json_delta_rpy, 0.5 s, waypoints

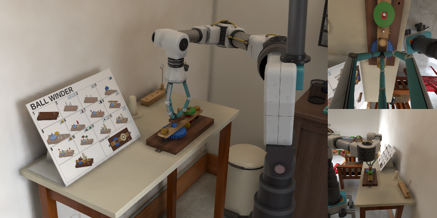R 411 -189 113, 0 0 -100, -70 72 0, 13, tips 0 -14 199, 10 6 199, -12 6 199. Base. Camera 63 1324 869, 23 -88 -43, -97 -25 1

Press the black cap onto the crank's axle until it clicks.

{"arm": {"position": {"x": -0.1, "y": -0.4, "z": -2.4}, "grip": 0.00, "thumb": {"thumb_x": 0.0, "thumb_y": 7.0, "thumb_z": -3.0}, "index": {"index_x": -5.7, "index_y": -4.6, "index_z": -2.2}, "middle": {"middle_x": 7.8, "middle_y": -5.4, "middle_z": -2.7}}, "base": {"forward": -0.2, "left": -0.1, "turn_left": 0.0}}
